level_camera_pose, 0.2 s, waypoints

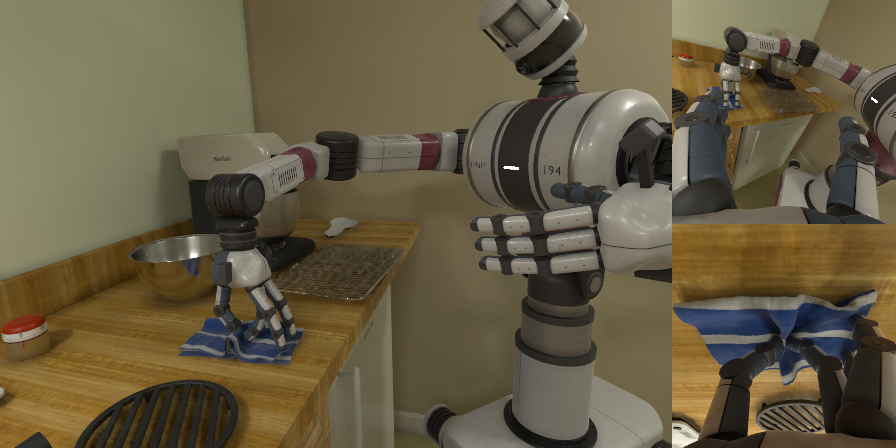R -174 328 640, -3 100 -8, 96 1 -27, 0, tips 0 -9 146, 23 78 145, 0 8 148, -23 78 145. L 213 106 453, -56 7 83, 79 -26 55, 126, tips 0 76 145, 23 -74 147, 0 -74 147, -23 -74 147. Camera 347, -1 22 97, 100 5 0
R456582410497600492596501473000t500500500i500500500m500500500r500500500 L553527363444507583579474555126t500500500i500500500m500500500r500500500

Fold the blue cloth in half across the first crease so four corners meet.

R456581410497600492596501473000t500519491m500471484
